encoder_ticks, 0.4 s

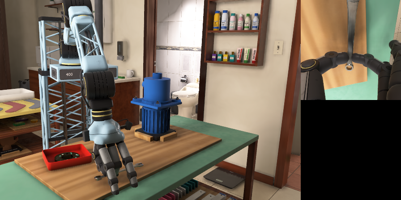R joints 13 68 5 58 -1 48 -17, 954 -148 838, 12 5 -99, 99 10 12, 4, tips 0 -16 158, 30 96 176, 0 11 160, -30 95 176. Torso joints 564. Base. Camera 1687 -441 1240, -84 50 -21, 51 86 2
2195,2822,2105,2712,2038,2589,1855,4,0,-16,158,30,96,176,0,11,160,-30,95,176,564,0,0,2048

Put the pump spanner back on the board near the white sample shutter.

2218,2863,2128,2656,2025,2607,1775,0,0,-10,154,30,96,176,0,2,155,-30,95,177,564,0,0,2048
